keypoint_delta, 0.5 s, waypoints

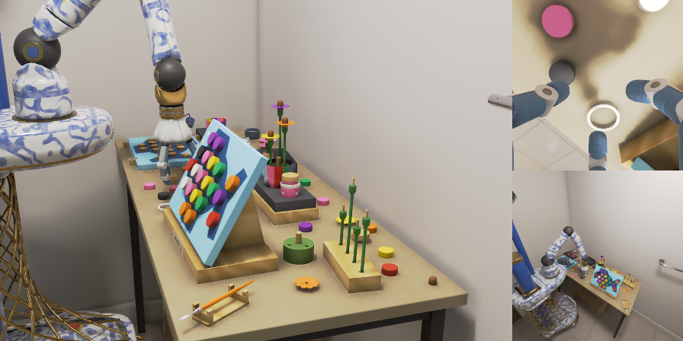R -206 463 1432, 0 100 1, 62 1 -79, 55, tips 0 -36 147, 31 18 147, -30 18 146. Base. Camera 535, 0 30 95, 100 1 0

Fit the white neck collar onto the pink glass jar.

R491504449506500498496500501t500500500i500500500m500500500 B500500500
